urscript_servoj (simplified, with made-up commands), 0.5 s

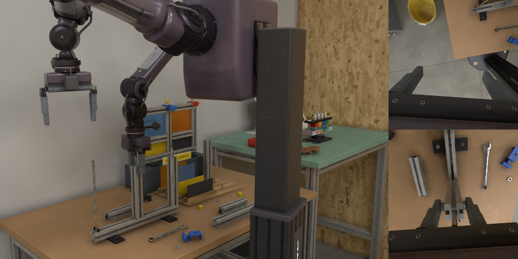R joints 94 9 -130 94 -51 1 98, 421 -40 934, -1 0 -100, -97 25 1, 44. L joints 147 68 -141 129 -81 16 -67, 363 306 1168, -1 0 -100, -50 -87 0, 110. Torso joints 893. Base. Camera -467 1083 1344, 49 -85 -19, -86 -50 -1
right: servoj([1.6324, 0.1608, -2.2663, 1.6348, -0.8816, 0.0228, 1.7147])
right: rq_move(154)
left: servoj([2.5620, 1.1899, -2.4628, 2.2582, -1.4186, 0.2850, -1.1610])
left: rq_move(0)
set_torso([0.893])
set_base([0.000, 0.000, 0.0000])

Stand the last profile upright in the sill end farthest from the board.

right: servoj([1.7086, 0.1995, -2.2252, 1.7099, -0.9369, 0.0587, 1.7195])
right: rq_move(140)
left: servoj([2.5642, 1.1925, -2.4632, 2.2603, -1.4204, 0.2844, -1.1610])
set_base([0.000, 0.000, 0.0003])
